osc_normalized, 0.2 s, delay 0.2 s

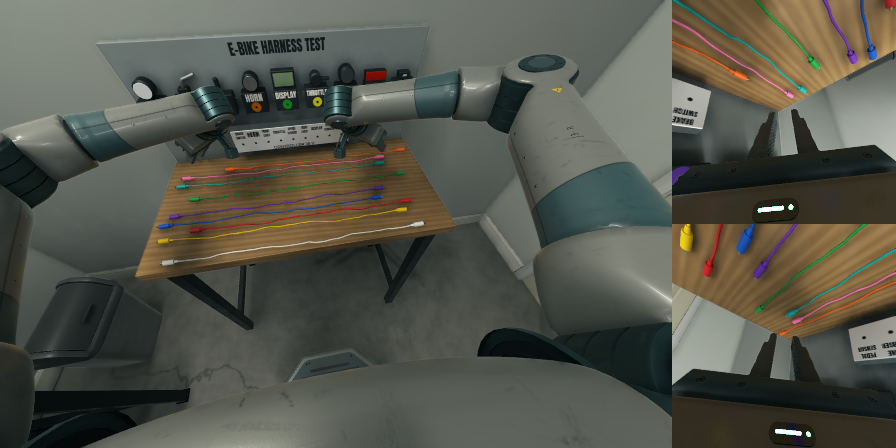R 729 -253 126, 43 -56 -71, 80 60 0, 28. L 771 313 126, 42 57 -71, -81 59 0, 28. Base. Camera 130 -13 556, 58 -10 -81, -17 -99 0

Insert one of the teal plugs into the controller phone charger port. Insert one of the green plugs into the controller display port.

[-0.023, -0.087, -0.078, -0.002, -0.001, -0.224, 0.56, 0.002, 0.104, -0.080, 0.005, 0.002, 0.223, 0.56, 0.000, 0.000, 0.000]
